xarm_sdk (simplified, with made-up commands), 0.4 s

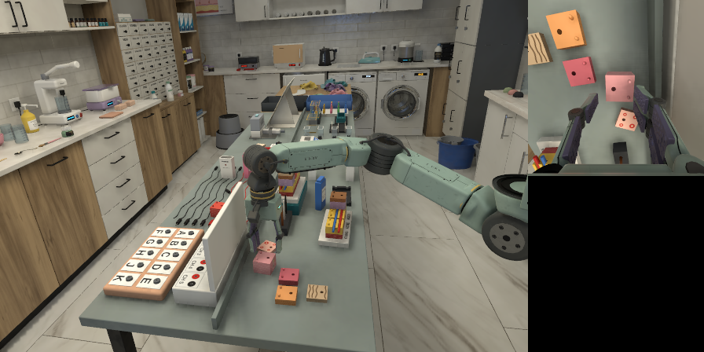R 742 271 75, -1 0 -100, 93 37 -1, 56. Base. Camera 172 870 631, 63 -67 -39, -75 -66 -6
arm.set_servo_cartesian([742.0, 270.8, 74.9, -179.4, -0.1, 111.8])
arm.set_gripper_position(398)
base.move(0.0, 0.0, 0.0)

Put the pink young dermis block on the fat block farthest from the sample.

arm.set_servo_cartesian([744.0, 281.3, 70.2, -179.9, -0.3, 111.8])
base.move(0.1, -0.2, 0.0)
